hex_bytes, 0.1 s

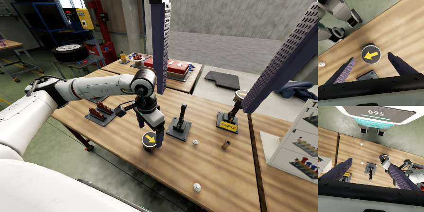R 71 106 142, 0 100 0, -94 0 33, 128. L -40 413 253, 0 100 0, -65 0 76, 115. Base. Head 19 44. Camera 509, 0 69 72, 100 0 0

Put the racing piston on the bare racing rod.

8008008008008008000007FD7FD84B8008008001A0800800800800800
